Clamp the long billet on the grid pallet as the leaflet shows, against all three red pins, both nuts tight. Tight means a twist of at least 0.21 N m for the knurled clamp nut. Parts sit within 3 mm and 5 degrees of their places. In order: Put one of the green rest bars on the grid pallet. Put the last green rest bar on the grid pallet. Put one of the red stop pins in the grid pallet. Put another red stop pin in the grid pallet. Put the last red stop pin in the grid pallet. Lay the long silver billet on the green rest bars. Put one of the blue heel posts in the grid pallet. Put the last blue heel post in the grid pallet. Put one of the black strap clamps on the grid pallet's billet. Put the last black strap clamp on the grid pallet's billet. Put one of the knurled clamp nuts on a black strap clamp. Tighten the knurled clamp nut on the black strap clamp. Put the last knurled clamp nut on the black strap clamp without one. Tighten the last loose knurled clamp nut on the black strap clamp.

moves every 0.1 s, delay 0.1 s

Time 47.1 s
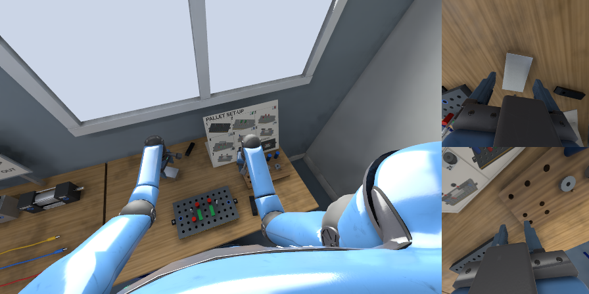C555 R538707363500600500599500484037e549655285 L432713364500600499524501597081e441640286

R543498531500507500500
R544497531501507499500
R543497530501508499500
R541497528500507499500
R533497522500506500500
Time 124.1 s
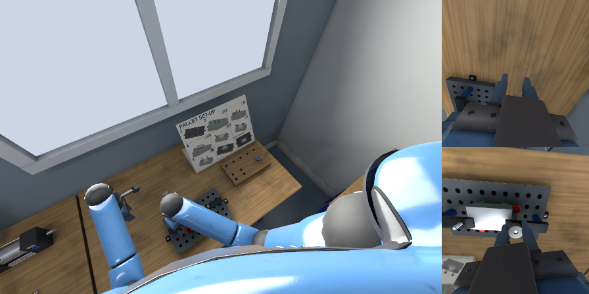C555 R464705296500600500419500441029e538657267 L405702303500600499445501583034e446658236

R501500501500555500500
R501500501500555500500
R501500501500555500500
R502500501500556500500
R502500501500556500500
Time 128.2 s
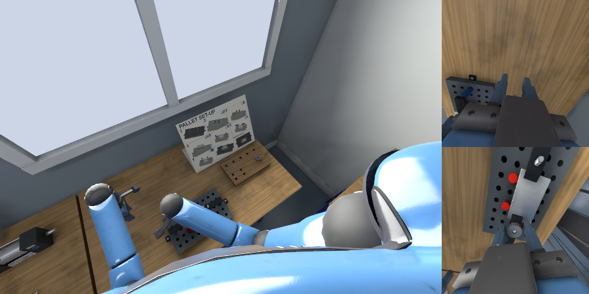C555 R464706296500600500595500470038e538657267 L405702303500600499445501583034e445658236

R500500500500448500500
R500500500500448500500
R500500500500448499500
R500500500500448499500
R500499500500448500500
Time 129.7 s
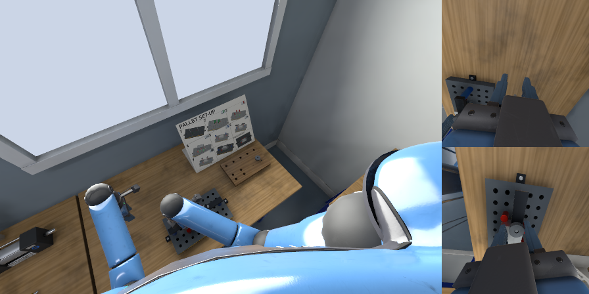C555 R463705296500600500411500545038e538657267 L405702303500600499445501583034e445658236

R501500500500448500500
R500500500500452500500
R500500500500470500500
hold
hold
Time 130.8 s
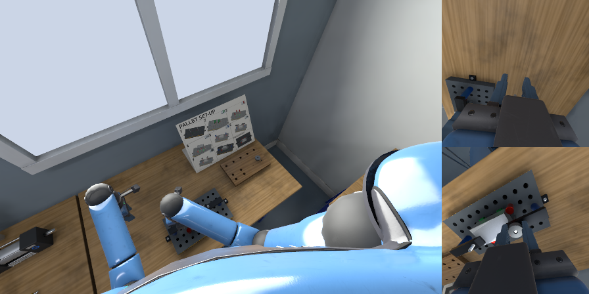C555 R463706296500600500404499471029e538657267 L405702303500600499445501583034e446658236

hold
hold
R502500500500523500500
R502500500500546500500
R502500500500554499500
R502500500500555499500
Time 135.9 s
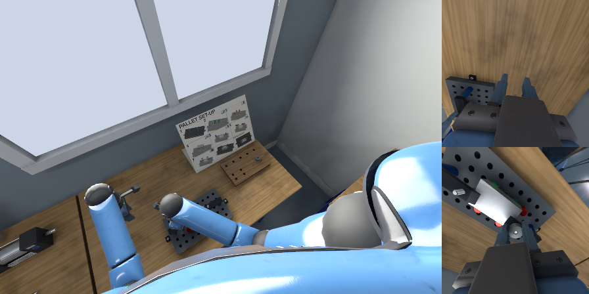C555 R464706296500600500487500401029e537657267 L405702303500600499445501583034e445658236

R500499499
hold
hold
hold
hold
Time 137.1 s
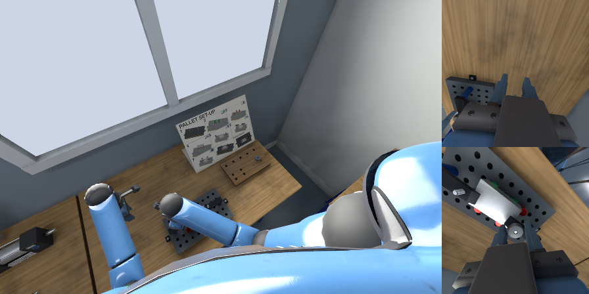C555 R464705296500600500487500401039e537657267 L405702303500600499445501583034e445658236

R506481504500496500500
R516484511500490500500
R527493519500484500500
R536498526500479500500
R541500529500476500500
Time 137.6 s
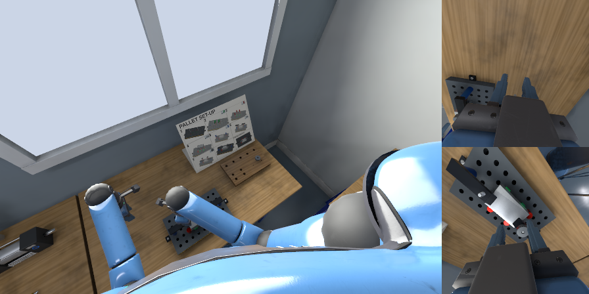C555 R473699303500600500506500400050e543657267 L405702303500600499445501583034e446658236

R541501531500475500500
R541501532500475500500
R541502532500475499500
R540504532501474499500
R539506533501474499500
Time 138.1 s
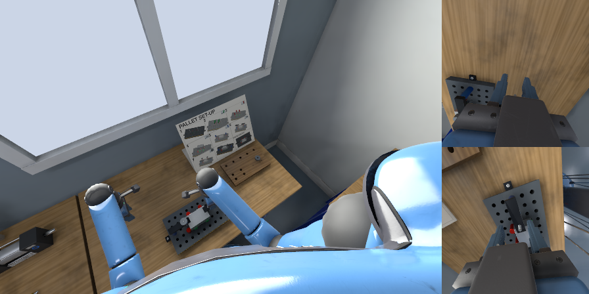C555 R495700320500600499551499414050e550658264 L405702303500600499445501583034e445658236

R539507535501475500500
R538508536501475500500
R537508536500475499500
R536507537500475499500
R536507538501475499500
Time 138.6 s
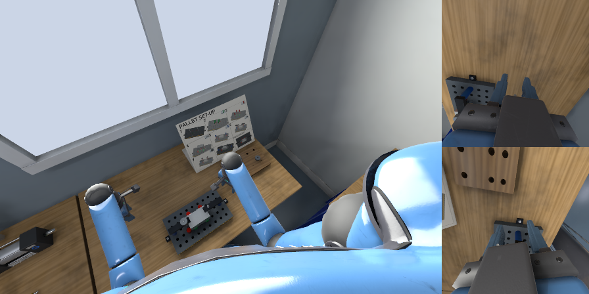C555 R514704337500600499583500444050e549658267 L405702303500600499445501583034e445658236

R535508538501475499500
R534508539501475500500
R534507540501475500500
R534507541501475499500
R532507541501475499500
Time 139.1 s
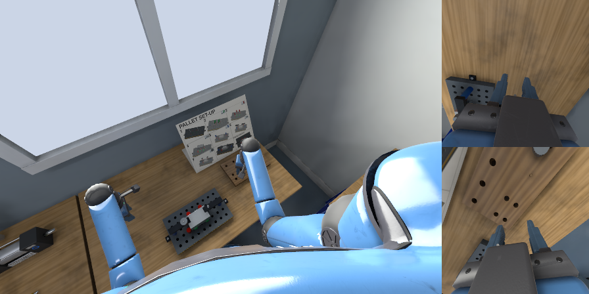C555 R535709360500600500600500493050e548655283 L405702303500600499445501583034e445658236

R531507541500474500500
R531507542500475500500
R530506540501476499500
R524505532501481499500
R516503523501487500500
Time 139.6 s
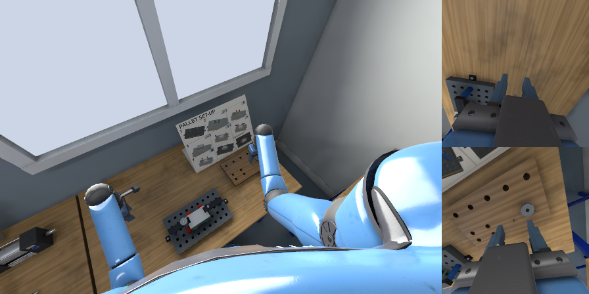C555 R552713381500600500592500539050e552648303 L405702303500600499445501583034e445658236

R508501512501493500500
hold
hold
R499499500
hold
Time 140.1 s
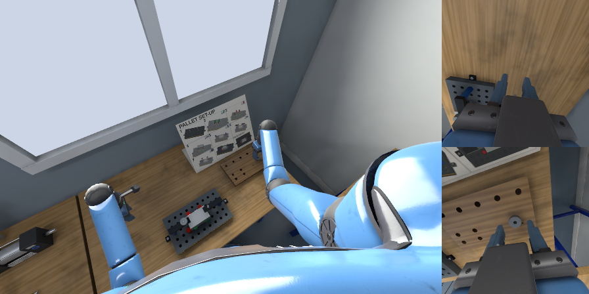C555 R555714386500600500588500547050e553646307 L405702303500600499445501583034e445658236

hold
R500509501
R499517501
R499518500
R500515501
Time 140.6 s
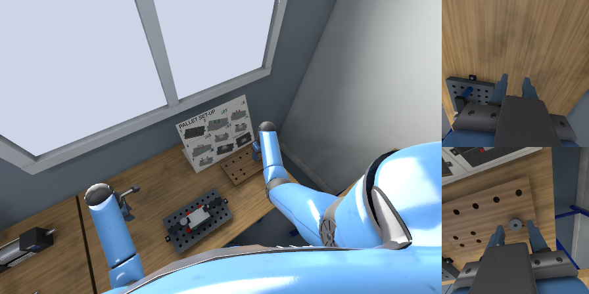C555 R555718386500600500589500546050e552645308 L405702303500600499445501583034e445658236

R500510500
R500506500
hold
hold
R500499499500500500460
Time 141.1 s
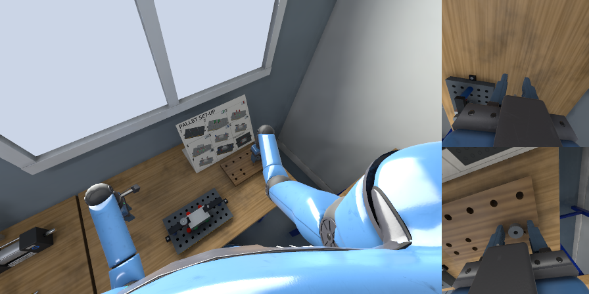C555 R555723387500600500589500546050e553645309 L405702303500600499445501583034e445658236

R500500499500500500460
R500500500500500500460
hold
R500499500500500500465
hold
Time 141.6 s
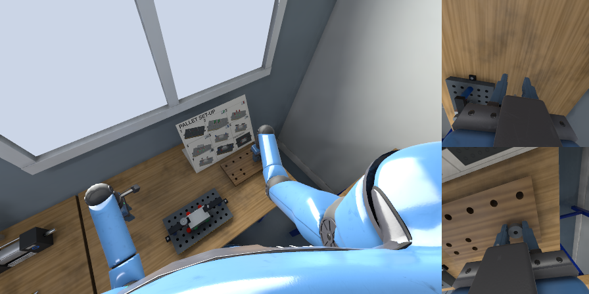C555 R555723387500600500589500546029e553645309 L405702303500600499445501583034e445658236

hold
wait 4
R497492496500495500500
R492484490500488500500
R485485483500478500500
R479489476500470500500
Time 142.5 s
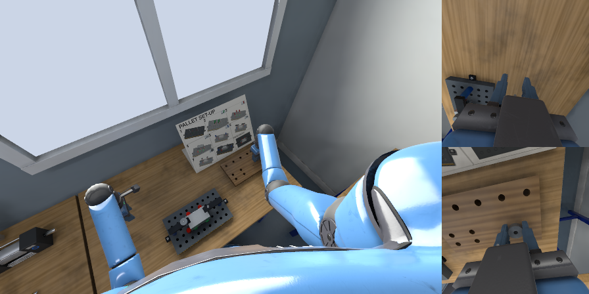C555 R552718383500600501582500558029e552647305 L405702303500600499445501583034e445658236

R475491472500466500500
R474491472499464500500
R474492472499464500500
R474492472500464500500
R475492472500463501500
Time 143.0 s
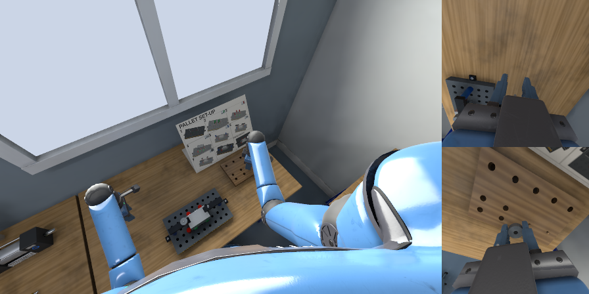C555 R537713367500600501522499598029e548654287 L405702303500600499445501583034e445658236

R475492472499463501500
R474492472499464500500
R474491472500464500500
R474491472500464500500
R475492471500464500500
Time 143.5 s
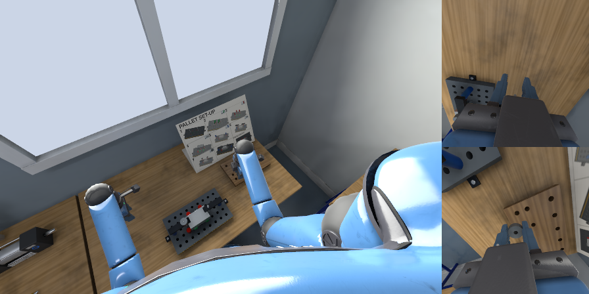C555 R523708352500600501454500589029e547657275 L405702303500600499445501583034e445658236

R475492471499463501500
R474491472499463501500
R474491473500464500500
R475492472500464500500
R474492472499464501500
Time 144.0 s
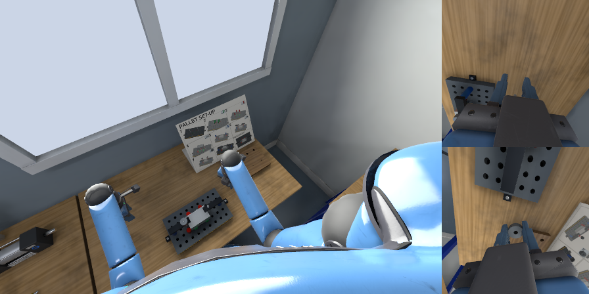C555 R510704337500600501410500544029e548657268 L405702303500600499445501583034e445658236

R474492471499464500500
R474491472500463500500
R475491472499464501500
R475492472499464501500
R476494473500465500500
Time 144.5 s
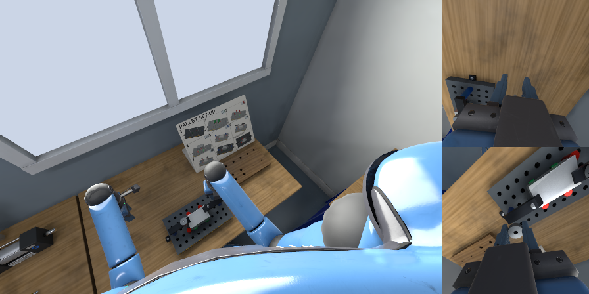C555 R495699320500600500405500469029e549658264 L405702303500600499445501583034e445658236

R480497478500472500500
R485500484499480500500
R492501492499489501500
R498500498
hold
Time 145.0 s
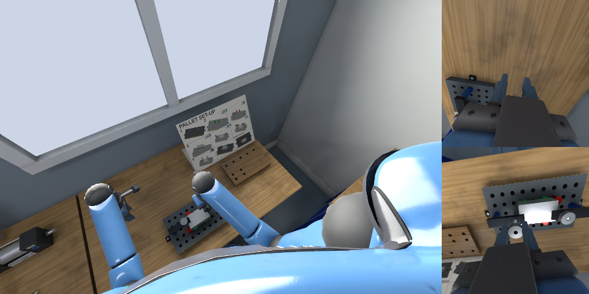C555 R488699313500600500420500440029e549658264 L405702303500600499445501583034e446658236

hold
R501505500
R501510500
R501511500
R500509500
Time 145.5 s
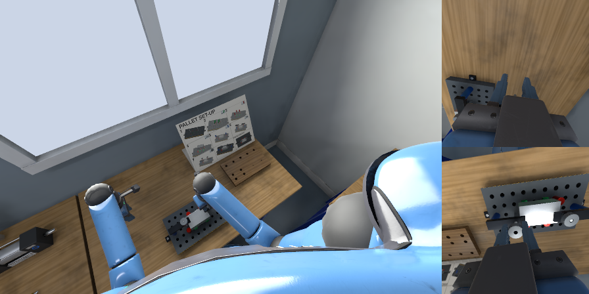C555 R488702313500600499420499440029e550658263 L405702303500600499445501583034e445658236

R500508500
R500507500
hold
hold
R501501501500523500500
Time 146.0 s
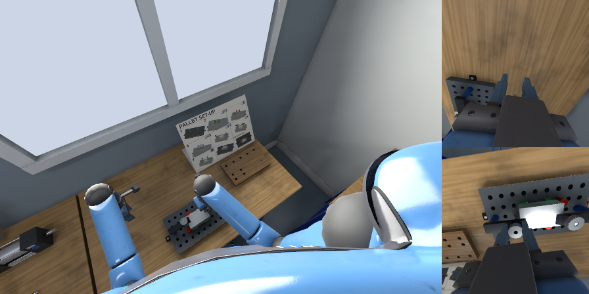C555 R488705313499600500420499440030e550658263 L405702303500600499445501583034e445658236

R501501501500546500500
R501501501500554499500
R501501501500555499500
R501501501500556500500
R501501501500556500500
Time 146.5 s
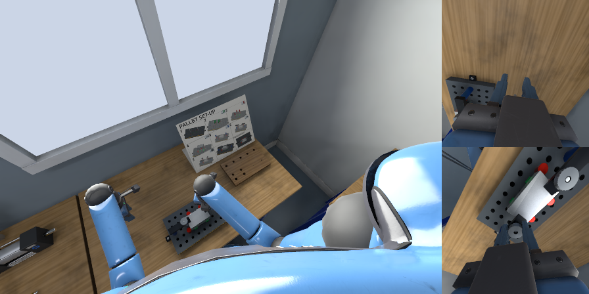C555 R488705313499600500405499531029e550658263 L405702303500600499445501583034e446658236

R502501501500555499500
R502501501500555499500
R502501501500555499500
R502501500500555499500
R502501500500556500500
